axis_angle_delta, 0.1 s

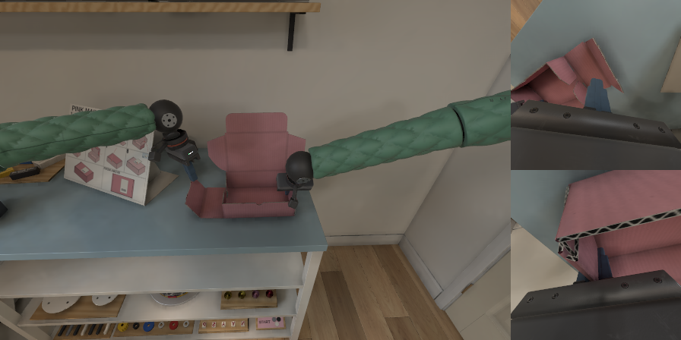R 764 -147 29, 50 0 -87, -1 100 0, 8. L 738 179 125, -1 -20 -98, 70 70 -14, 0. Base. Head -2 35. Camera 152 -3 566, 81 -3 -58, -3 -100 0

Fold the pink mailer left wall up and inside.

right position: 0.0 0.0 0.1; rotation: 1.00 0.07 -0.08 0.2; gripper: 0.4
left position: 0.1 2.4 0.0; rotation: -0.20 0.25 0.95 14.8; gripper: 0.0
base: 0.0 0.0 0.0
